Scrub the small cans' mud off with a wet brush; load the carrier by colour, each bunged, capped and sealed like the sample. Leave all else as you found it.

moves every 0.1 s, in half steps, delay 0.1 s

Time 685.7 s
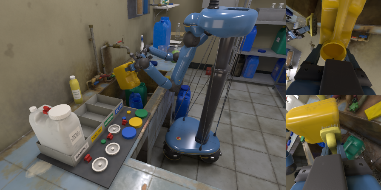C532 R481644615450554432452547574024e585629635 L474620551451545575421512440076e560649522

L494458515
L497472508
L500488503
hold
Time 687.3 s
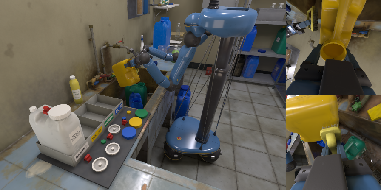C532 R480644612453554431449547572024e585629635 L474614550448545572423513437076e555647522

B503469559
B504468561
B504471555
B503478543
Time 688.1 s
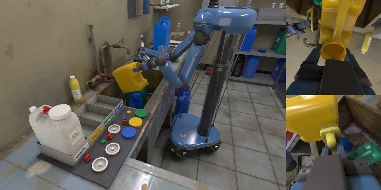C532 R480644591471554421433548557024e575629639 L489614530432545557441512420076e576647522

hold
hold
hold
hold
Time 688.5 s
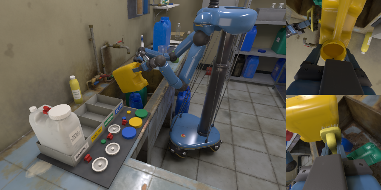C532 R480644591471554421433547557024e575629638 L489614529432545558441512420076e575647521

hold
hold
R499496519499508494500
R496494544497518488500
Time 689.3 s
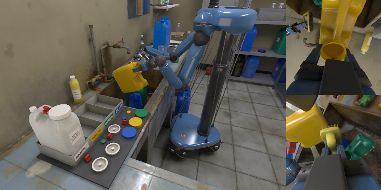C532 R477642610460557428459559569024e577631644 L489614530432545558441512420076e576647521

R483480626492546480500
R485480627493548483500
R484480629491548486500
R487478628489548487500
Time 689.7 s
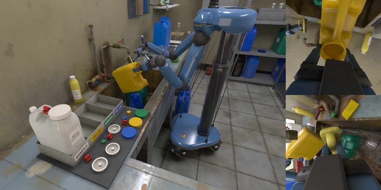C532 R474638638445560442495567574024e578631653 L489614530432545558441512420076e576647521

R487476628488550489500
R487476628488550489500
R488478629487552491500
R491478629483554493500
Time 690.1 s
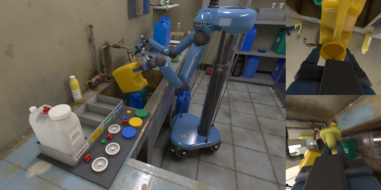C532 R470633667432561460528573563024e579629662 L489614530432545558441512420076e576647521

R493478630477556494500
R497480631473558493500
R502484627465562490500
R505490620458566487500
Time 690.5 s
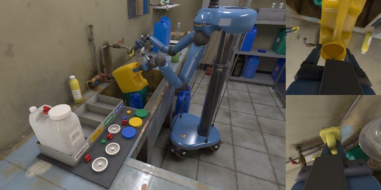C532 R469629696422560481553579530024e579626670 L489614530432545558441512420076e576647521

R508498605451568487500
R516506590446568486500
R523512578444568485500
R526518570443568484500
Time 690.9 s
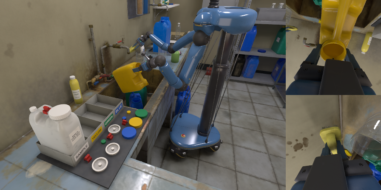C532 R472629718424564497562572469024e579621678 L489614530432545558441512420076e576647521

R527524561442568481500
R531530557444568479500
R535534555447570481500
R536542553450572481500
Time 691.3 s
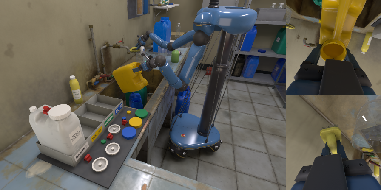C532 R478636732434575504539538416024e578616683 L489614530432545558441512420076e576647521

R535552550454570482500
R533562543460566484500
R527570531471552489500
R518574520483534493500
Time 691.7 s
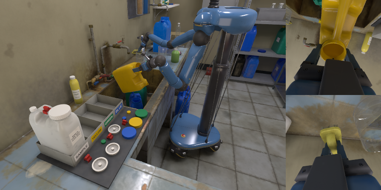C532 R485648742448585508494505400024e577611687 L489614530432545558441512420076e576647521

R509568509492516497500
R503556502
R503544500
R501532498
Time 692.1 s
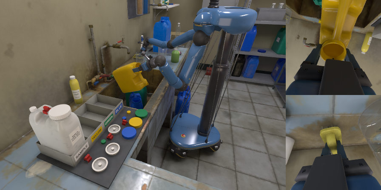C532 R487663744451587508483500401024e577611688 L489614530432545558441512420076e576647521

R501520498
R500510500500500500536
hold
hold
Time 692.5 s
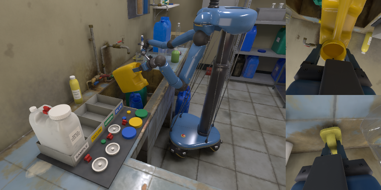C532 R487667744451587508483500401024e577611688 L489614530432545558441512420076e576647521

hold
R500500500
hold
hold
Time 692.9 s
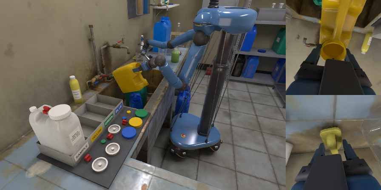C532 R487667744451587508483500401060e577611688 L489614530432545557441512420076e576647521

hold
R502484501
R502468501
R503446500
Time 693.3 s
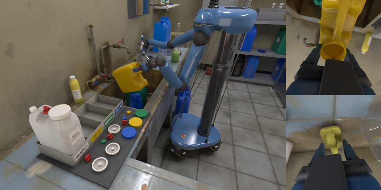C532 R487665744451587508483500401060e577611688 L489614530432545558441512420076e576647521

R505426496503496500500
R513420489510484497500
R524428478517468493500
R540454465528446488500
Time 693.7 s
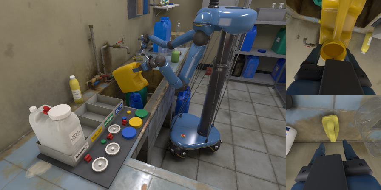C532 R489649742451587509491505401060e578612687 L489614530432545557441512420076e576647521

R553480454538430485500
R561502446541422485500
R566514439541418485500
R568524436541416485500
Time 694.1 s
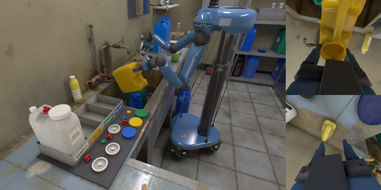C532 R500646732456589509543530415060e583622682 L489614530432545557441512420076e576647521

R571528433541416485500
R573532429538416485500
R575534426538416485500
R577536424538414485500
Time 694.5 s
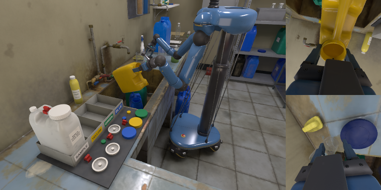C532 R516651717459591510585542469060e594636671 L489614530432545557441512420076e576647521

R578536423536414484500
R579536421534414483500
R579536421533414485500
R577536424532416486500
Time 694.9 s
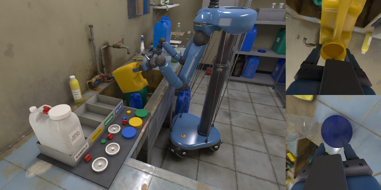C532 R533659700463592511587531538060e609646658 L489614530432545557441512420076e576647521

R572534431529422487500
R553526447520442490500
R535518466512464494500
R516510484505482496500
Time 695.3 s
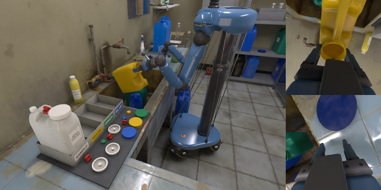C532 R546665686465593510559513580060e624652647 L489614529432545558441512420076e576647521

R504504495501494498500
R500500500
hold
hold
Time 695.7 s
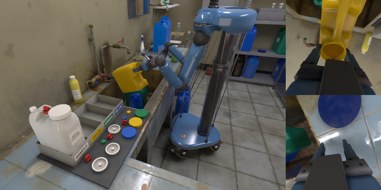C532 R547666685466593510555511583060e627652645 L489614530432545558441512420076e576647521

hold
R500496500 L502494501
R500488500e500490500 L500486500e498488499
R500478500e501476498 L500476500e500476500
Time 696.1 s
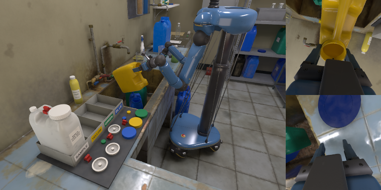C532 R547665685466593510555511583060e626652645 L489613530432545558441512420076e575647521

R502466501e501464498 L503464500e502466501
R503456500e500460500 L503454500e498460499
R503448500e495458504 L503446500e494456495
R500452500e496460502 L502452501e495458496
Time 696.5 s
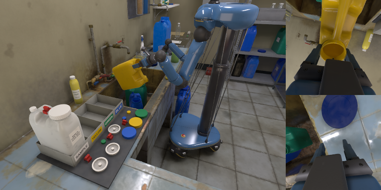C532 R547657685466593510555511583060e626645645 L489605529432545558441512420076e575640521

R500460500e499460502 L500458500e498460499
R500462500e500460500 L500458500e500460500
R502460501e500460500 L502456501e500460500
R502462501e501460498 L503460500e502460501
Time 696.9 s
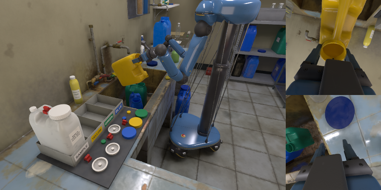C532 R547647685466593510555511583060e626636645 L489595530432545558441512420076e574631521

R501460498e501460498 L503460500e502460501
R501460498e500460500 L500458500e500460500
R500462500e500460500 L500458500e500460500
R502462501e500460500 L502460501e502460501
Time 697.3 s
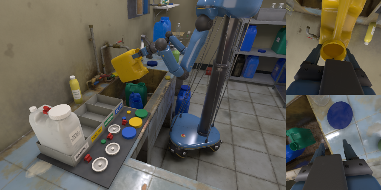C532 R547639685466593510555511583060e626628645 L489586530432545558441512420076e574622521

R502462501e501460498 L502460501e502460501
R502460501e500460500 L502458501e500460500
R500460500e500460500 L503458500e500460500
R500460500e500460500 L503458500e500460500
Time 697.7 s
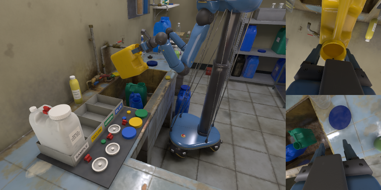C532 R547630685466593510555511583060e626619645 L489578530432545558441512420076e574613521

R500462500e501460498 L500460500e500460500
R503464500e504460498 L500464500e503462502
R503472500e508462496 L502472501e509464504
R500484500e505476496 L503482500e508478503
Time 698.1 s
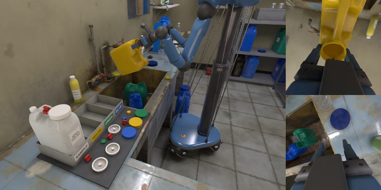C532 R547622685466593510555511583060e626610645 L489570530432545558441512420076e575605521

hold
hold
hold
hold
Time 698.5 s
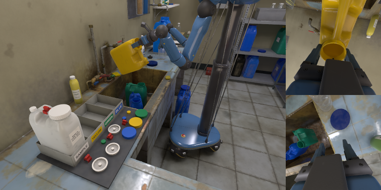C532 R547621685466593510555511583060e627607645 L489569529432545558441512420076e576602521

R502498501
B500501500
B499506499
B499513498
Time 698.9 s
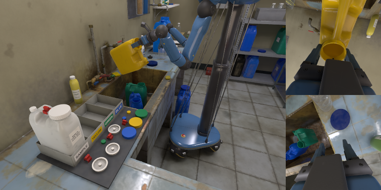C532 R547621685466593510555511583060e626607645 L489569529432545557441512420076e576602521

B498520498
B497526498
B496533497
B496538496
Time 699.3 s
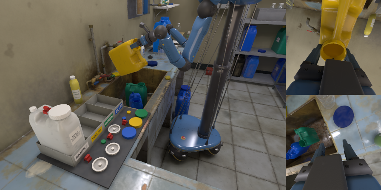C532 R546621677466593510555511583060e625607637 L487569522432545558440512421076e574602514

B496542495
B495545495
B494549495
B494551494
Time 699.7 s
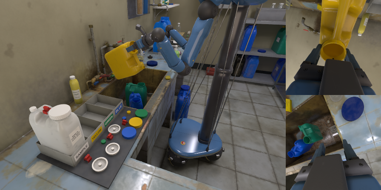C532 R543621659466593511557511582060e622607619 L482569504433545559439512422076e569602497

B495552494
B495552495
B495551495
B495550494
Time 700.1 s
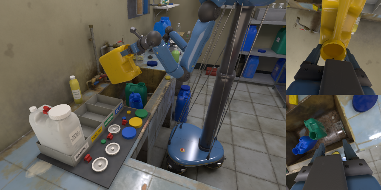C532 R540621637466593511558511581060e618607597 L476569484434545560438512423076e563602475

B495547495
L502496504 B495543496
B495538496
B496534496
